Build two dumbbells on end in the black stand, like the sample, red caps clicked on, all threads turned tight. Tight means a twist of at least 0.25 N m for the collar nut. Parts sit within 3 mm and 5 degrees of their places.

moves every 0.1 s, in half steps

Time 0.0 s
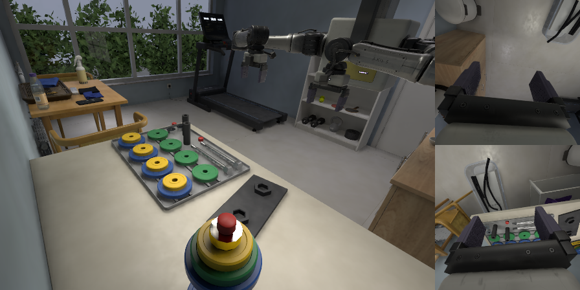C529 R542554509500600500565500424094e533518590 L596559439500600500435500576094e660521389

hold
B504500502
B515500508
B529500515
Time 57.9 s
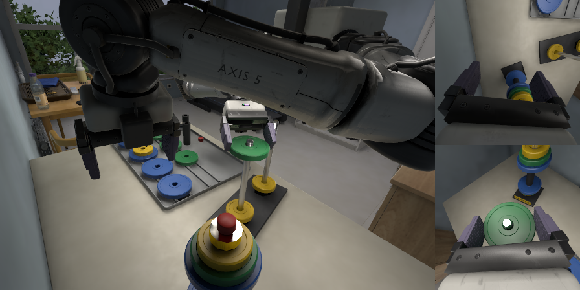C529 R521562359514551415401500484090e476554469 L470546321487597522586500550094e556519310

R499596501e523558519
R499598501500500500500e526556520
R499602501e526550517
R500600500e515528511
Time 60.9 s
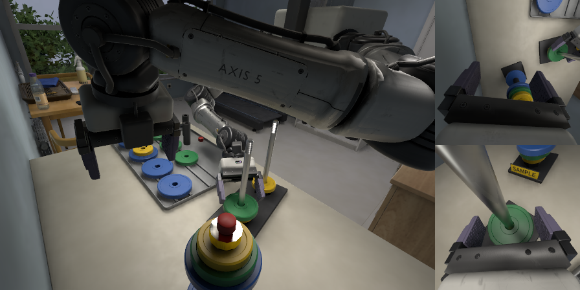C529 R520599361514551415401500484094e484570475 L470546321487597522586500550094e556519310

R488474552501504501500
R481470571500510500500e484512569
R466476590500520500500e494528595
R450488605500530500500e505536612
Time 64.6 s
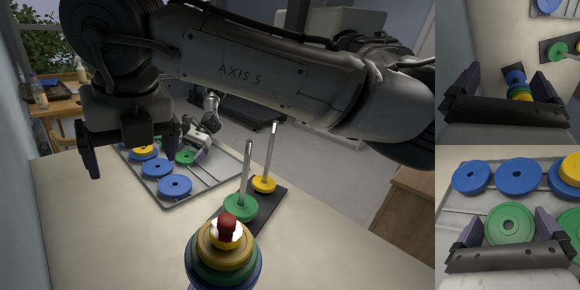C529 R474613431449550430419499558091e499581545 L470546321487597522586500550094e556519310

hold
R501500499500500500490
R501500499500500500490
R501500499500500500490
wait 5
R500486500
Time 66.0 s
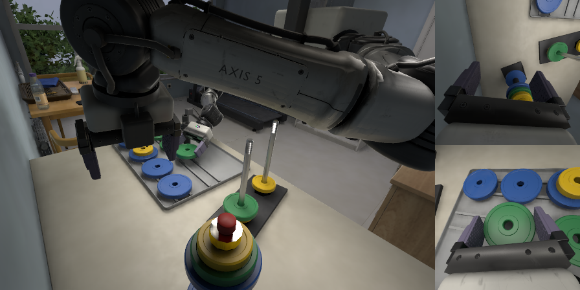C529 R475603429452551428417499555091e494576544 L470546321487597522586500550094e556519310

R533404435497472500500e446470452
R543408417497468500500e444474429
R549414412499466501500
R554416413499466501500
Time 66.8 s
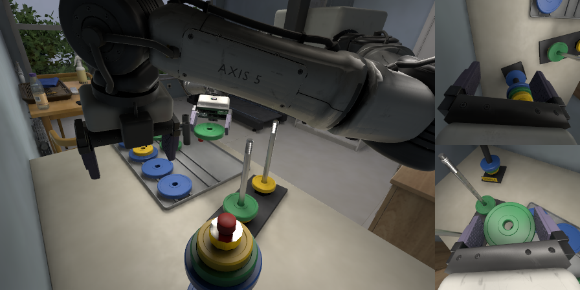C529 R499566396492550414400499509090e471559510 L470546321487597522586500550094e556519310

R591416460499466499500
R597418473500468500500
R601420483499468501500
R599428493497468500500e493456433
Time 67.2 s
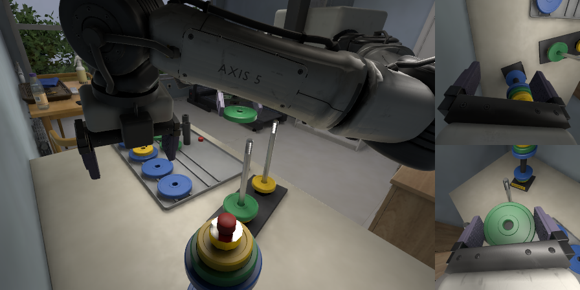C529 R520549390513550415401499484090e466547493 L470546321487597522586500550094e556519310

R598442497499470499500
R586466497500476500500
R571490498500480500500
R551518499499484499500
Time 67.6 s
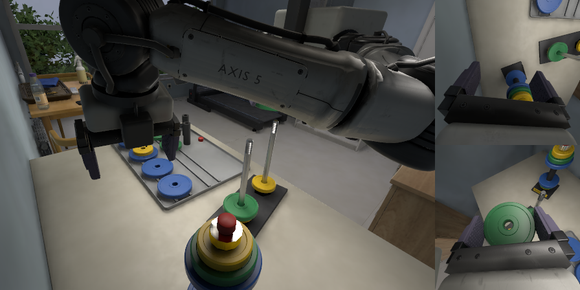C529 R539541389529550419406499466090e467542480 L470546321487597522586500550094e556519310

R531538501499486499500e514538498
R514538501e511534506
R506526500
R500512500500498500500
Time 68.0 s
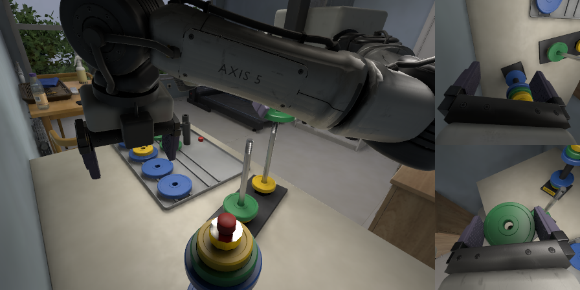C529 R544549389535550421408500460090e470548479 L470546321487597522586500550094e556519310

hold
hold
hold
R499498501501502501500
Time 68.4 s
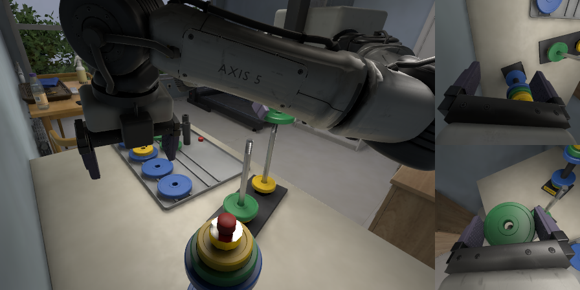C529 R543550389535550421409500459090e470548480 L470546321487597522586500550094e556519310

R497502503504502502500
R499506501504500502500
R499510499
R500510500
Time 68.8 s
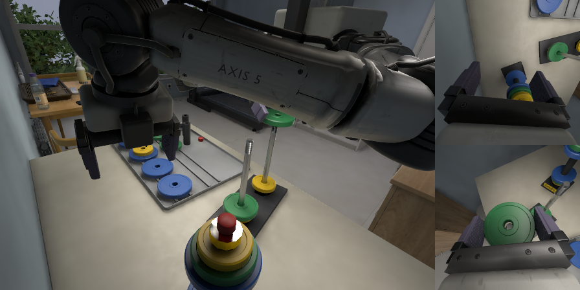C529 R543552389534553422409500459090e470548479 L470546321487597522586500550094e556519310

R499510501
R499508501
R500504500
R500500500
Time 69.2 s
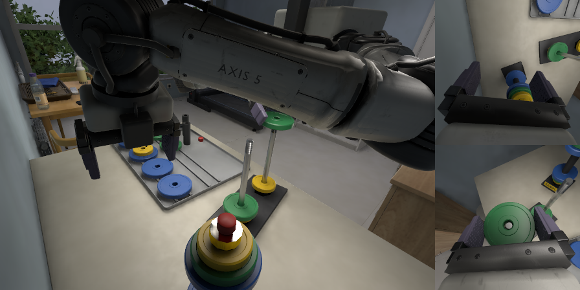C529 R543554390534553422409500460090e470549480 L470546321487597522586500550094e556519310

hold
hold
hold
R500512500
R499532501
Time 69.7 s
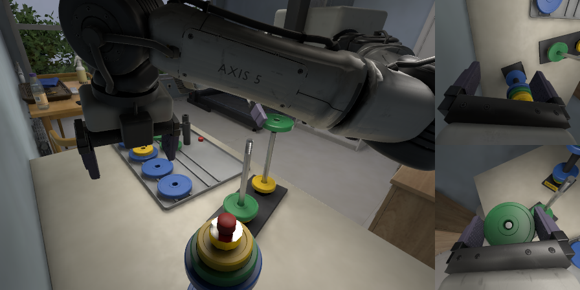C529 R543556389534553422409500459090e470550481 L470546321487597522586500550094e556519310

R499560501e516550523
R499584501e523560528
R501596501e525562534
R501600501e524552532
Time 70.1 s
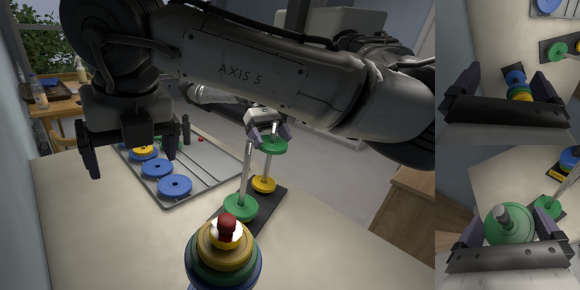C529 R543575389534552422409500460090e475562486 L470546321487597522586500550094e556519310

R499602501e516532523
R499598501e512524519
R499590501e509516510
R500578503e508514506
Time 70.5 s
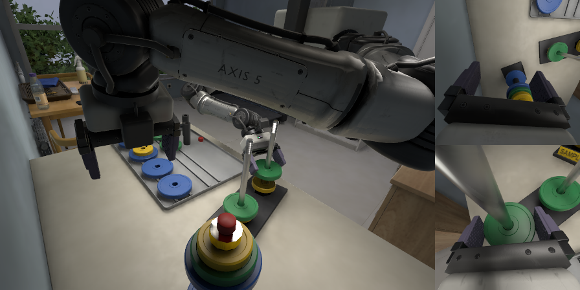C529 R543597389534552422409500460091e478568491 L470546321487597522586500550094e556519310

R500556503e510514505
R499534501
R500514500
R500506500
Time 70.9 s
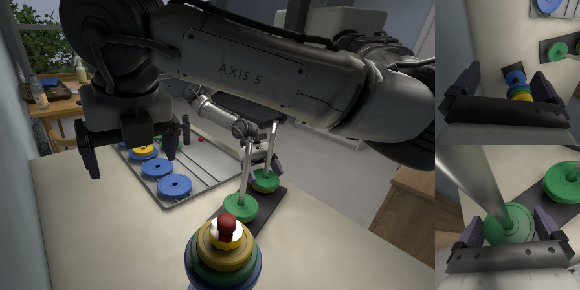C529 R543604389534553422409500460090e480571491 L470546321487597522586500550094e556519310

R500502500
R500502500500500500510
hold
hold
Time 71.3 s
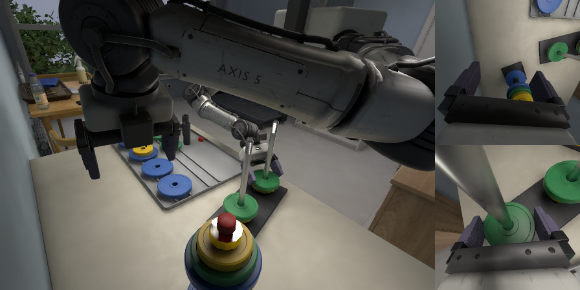C529 R543604389534552422409500460091e480571492 L470546321487597522586500550094e556519310

hold
hold
hold
hold
R500498500
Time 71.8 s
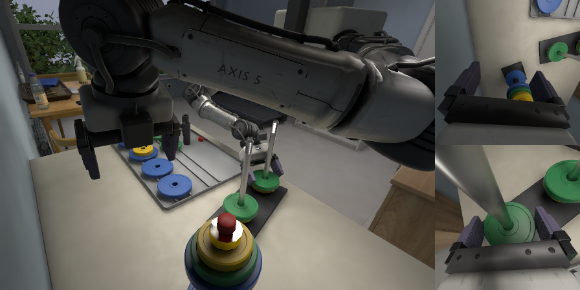C529 R543604389534553422409500460094e480571491 L470546321487597522586500550094e556519310

hold
R500492500
R500488500
R499484501
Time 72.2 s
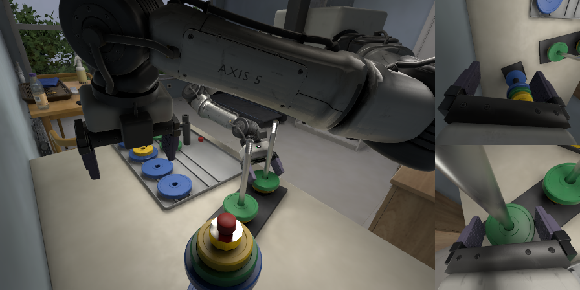C529 R543602389534553422409500460094e479570491 L470546321487597522586500550094e556519310

R499484501
R500490500
hold
hold
hold
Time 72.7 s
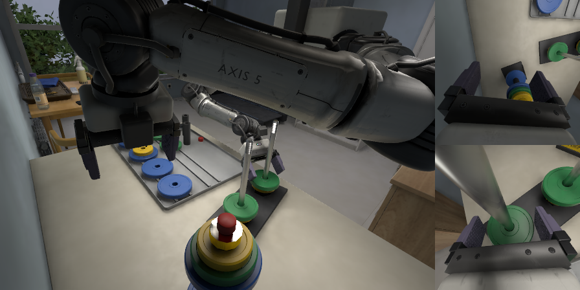C529 R543601390534553422409500460094e479569491 L470546321487597522586500550094e556519310

R494492511 L500494500
R489484524 L500488503
R481478536504500502500 L501482510
R474476546510500505500 L504484516
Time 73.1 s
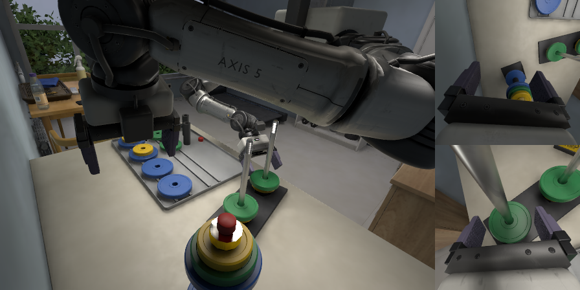C529 R541598394534554423409500460094e476566494 L470544322487597522586500550094e556518310

R458480543522504510500e461438514 L503494521499498499500
R445490534538508514500e458418490 L504508529
R430500524549514518500 L507524537500498500500
R420506516554522518500 L508536541500496500500
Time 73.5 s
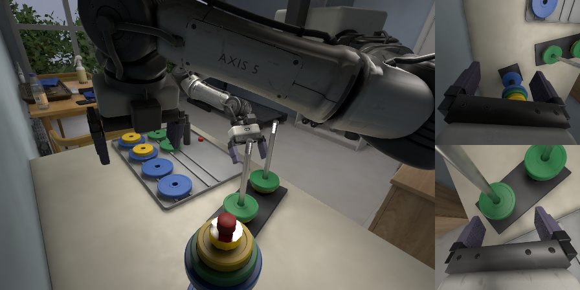C529 R529595402523574437406500465094e467550494 L471546328487597521586500552094e556519309

R417510510555532515500 L509548549499496499500
R418512505552540512500 L509556551499496499500
R422512504546546506500 L510560553499496499500
R428510501541550503500 L510562553499496499500
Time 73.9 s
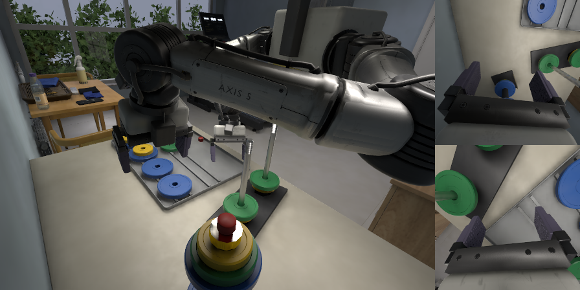C529 R512598404503594467400501494094e464536484 L473557339487597520584500554094e557524309

R432510503535556500500 L510560553499496499500
R436508501531558496500 L510560553499496499500
R442508502526560493500 L509560554499496499500e493520507
R446506500520562492500 L509562554499496499500
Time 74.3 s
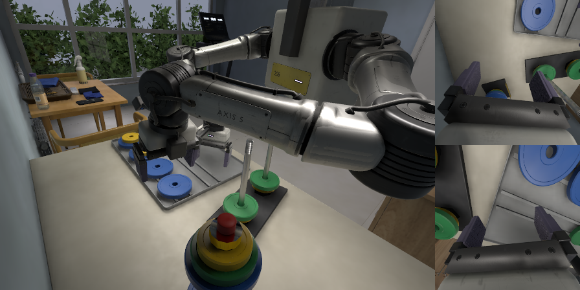C529 R498599404497600491407501537094e465534480 L475571351488598518582500557094e556530311

R450508499517562492500 L509560551497496500500
R453506499515562489500 L510562553
R456506499512562489500 L509560554499498499500
R456506499509564492500 L509560554499496499500
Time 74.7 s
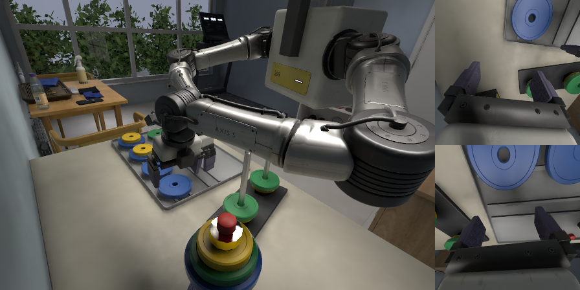C529 R487601404503600503434500575094e466537480 L477584362488598516581500559094e553536314

R459506497506566492500 L509562551499496499500
R462504497503564492500 L510562550499496499500
R462506497503564492500 L508560547499496499500
R462506497502564493500 L508558541499496499500
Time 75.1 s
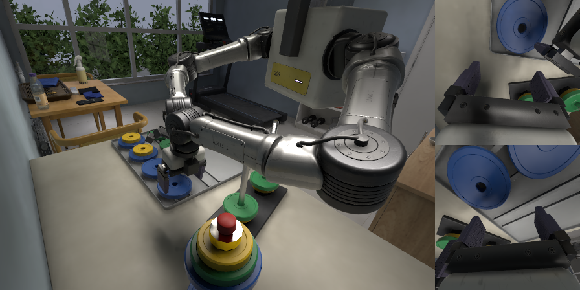C529 R478602403512599503478500598094e466540482 L479598373489598514579500562094e550544318

R463506495500564494500 L506552533499496499500e488524516
R466508496499566496500 L505548523e492520512
R466508496499566496500 L502538514e495518510
R468510494499566499500 L502530509e498514507
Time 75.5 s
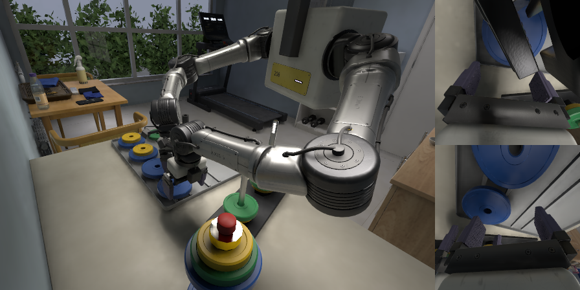C529 R471604402515599496528500596094e466543485 L480608379489598514578500563094e548549321

R471514494499564499500 L500520503
R471516494499562499500 L500512500
R473522497499554499500 L500506500
R477526499500544500500e503510503
